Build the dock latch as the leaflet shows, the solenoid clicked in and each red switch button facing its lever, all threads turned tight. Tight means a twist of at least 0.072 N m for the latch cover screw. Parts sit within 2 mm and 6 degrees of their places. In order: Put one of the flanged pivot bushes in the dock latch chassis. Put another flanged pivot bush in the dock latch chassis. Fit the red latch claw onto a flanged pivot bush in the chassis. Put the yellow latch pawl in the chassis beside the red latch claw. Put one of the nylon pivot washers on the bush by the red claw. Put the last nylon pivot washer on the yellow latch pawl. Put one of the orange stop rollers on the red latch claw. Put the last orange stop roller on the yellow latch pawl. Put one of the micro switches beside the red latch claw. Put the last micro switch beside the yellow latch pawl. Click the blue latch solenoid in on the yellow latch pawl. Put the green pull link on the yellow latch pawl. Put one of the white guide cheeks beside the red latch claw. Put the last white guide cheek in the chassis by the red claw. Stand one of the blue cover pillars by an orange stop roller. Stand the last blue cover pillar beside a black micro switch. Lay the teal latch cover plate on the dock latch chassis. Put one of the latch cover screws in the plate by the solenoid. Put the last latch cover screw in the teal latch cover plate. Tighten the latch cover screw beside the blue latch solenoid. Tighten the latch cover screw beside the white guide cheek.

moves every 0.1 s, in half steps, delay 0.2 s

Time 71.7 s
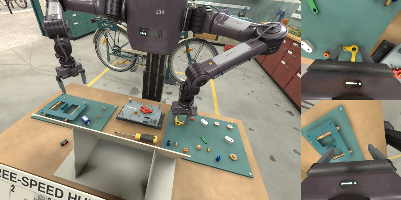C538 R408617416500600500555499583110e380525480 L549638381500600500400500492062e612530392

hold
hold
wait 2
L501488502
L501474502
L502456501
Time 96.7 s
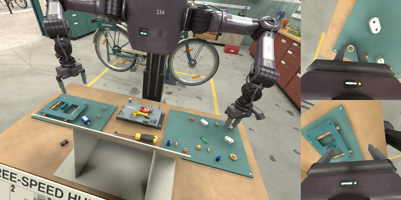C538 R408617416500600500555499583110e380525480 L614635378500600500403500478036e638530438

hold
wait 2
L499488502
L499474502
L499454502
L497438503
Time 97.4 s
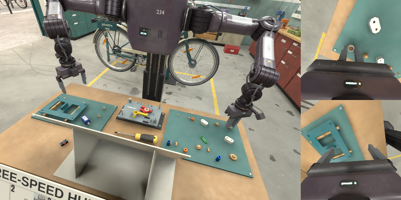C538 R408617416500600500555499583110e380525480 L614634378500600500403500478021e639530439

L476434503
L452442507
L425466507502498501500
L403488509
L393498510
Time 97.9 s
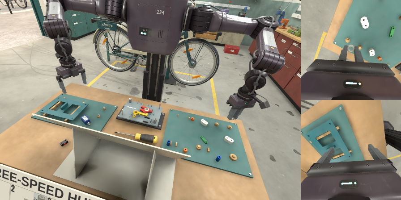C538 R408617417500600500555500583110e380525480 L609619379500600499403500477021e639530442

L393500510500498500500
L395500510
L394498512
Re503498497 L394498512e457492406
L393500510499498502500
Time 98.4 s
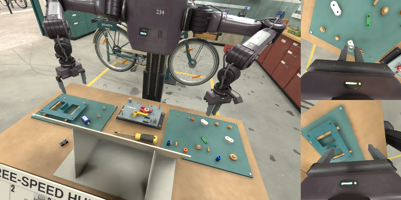C538 R408617416500600500555499583110e380525480 L581618380500600500403500476021e635529425

L395498508
Re501498496 L392500512e422488404
L394500512500498500500e407478406
Re501500498 L395498510e399470413
L395498510499498502500e398478430
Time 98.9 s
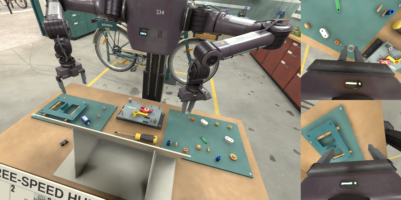C538 R408617416500600500555499583110e380525480 L551618383500600500403500475021e619527398

L397498511e394496443
L396498513e387486452
L396498513502498501500e386480462
L397498509e391492474
L401500510e401506483
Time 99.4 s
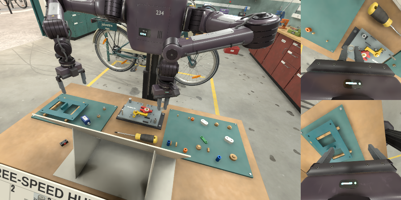C538 R407617416501600500555499583110e380525481 L521618385500600500404500473021e589522380

L412502509499500502500e411508492
L427506507
L455518505
L478526504
L495522503
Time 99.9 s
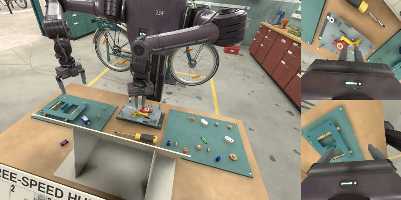C538 R407617416501600500555499583110e380526481 L495619387500600500404500472021e562522375

L502514501
hold
hold
hold
hold
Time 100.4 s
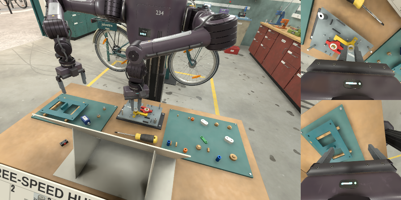C538 R408617416500600500555499583110e380526481 L492624387500600500404500472021e558525375

L504500501500498500500
L506500502
hold
hold
L504498501
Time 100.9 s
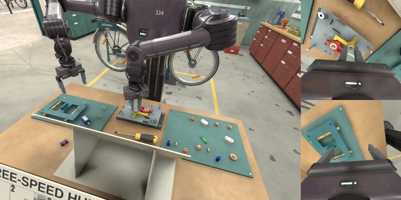C538 R407617416501600500555499583110e380526481 L492624387500600500404500472021e559525375

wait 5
L501506502
L501512502
L502512501
L502508501
L504506501
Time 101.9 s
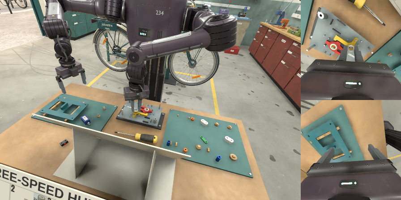C538 R407617416501600500555499583110e380526481 L492626388500600500404500472021e559526375

L503508503
hold
hold
L503504503
L503500503
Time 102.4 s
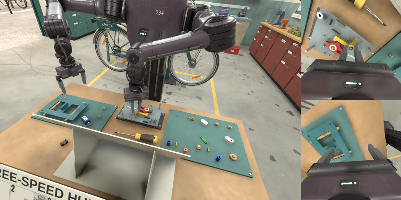C538 R407617417500600500555499583110e380526480 L492626387500600500404500472021e558527375

hold
L505500504
hold
L503500503
L499500502
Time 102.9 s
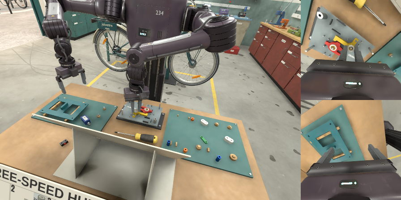C538 R407617416501600500555499583110e380526481 L493626388500600500404500472021e559527375

hold
L500500500
hold
L504500499
hold
L506500502
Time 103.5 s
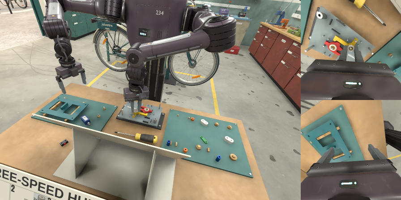C538 R407617417501600500555499583110e380526481 L492626387500600500404500472021e558527375

L505502504
L503502503
L501502502
L501504502
L501506502
L501508502
hold
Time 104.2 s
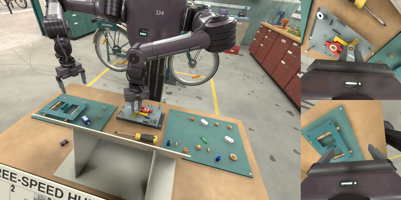C538 R408617417500600500555499583110e380526481 L493626387500600500404500472021e559527375

hold
L501504502
L501500502
L499500502
L500502500
hold
L504498501
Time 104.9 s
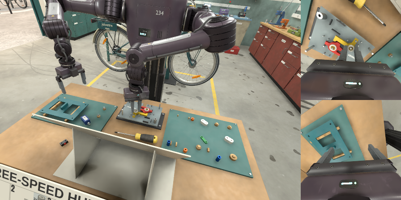C538 R407617416501600500555499583110e380526480 L492627387500600500404500472021e558527375

L506498502
L505498504
L505498506
L503498505
L501498504
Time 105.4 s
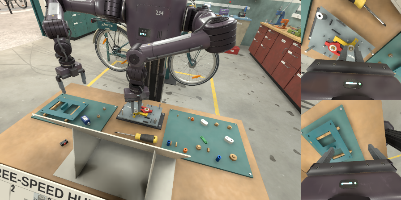C538 R407617416501600500555499583110e380526481 L493627387500600500404500472021e559527375

L498498506
L499498504
L499498502
L500498500
hold
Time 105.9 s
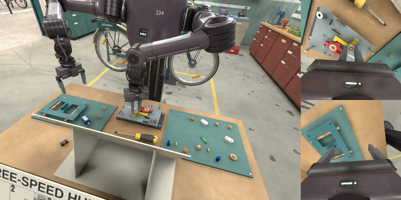C538 R408617416501600500555499583110e380526481 L492627388500600500404500472021e558527375

L502500501
hold
L503502503
L503504503
hold
hold
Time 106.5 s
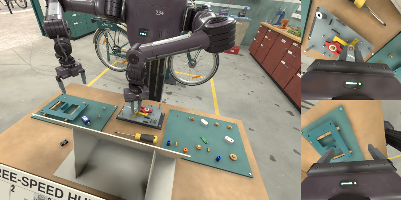C538 R407617416501600500555499583110e380526481 L492627387500600500404500472021e558527375

L503510503
L503514503
L503516503
L503516503
hold
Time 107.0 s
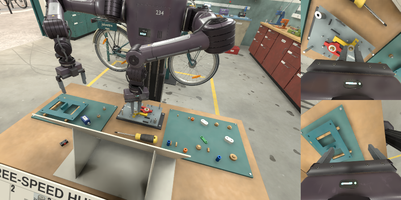C538 R408617417501600500555499583110e380526481 L492628387500600500404500472021e558528375

hold
L503506503
L504500501500502500510
L503498503500502500507
L503498503500500500500
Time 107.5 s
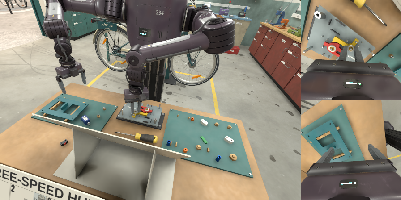C538 R407617416501600500555499583110e380526480 L492628387500600500404500472021e558528375

hold
hold
hold
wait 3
L502490501
L504476501500500500503
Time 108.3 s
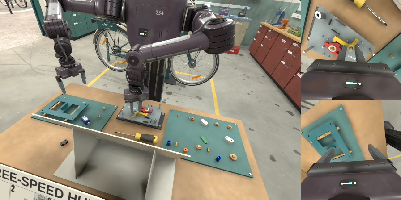C538 R407617416501600500555499583110e380526481 L492628388500600500404500472028e558528375

L512462502500498500500
L527454502500494500500e527472500
L560464503500486500500e556474500
L589482504500478500503e587486503
L601494503500476500500e595498510
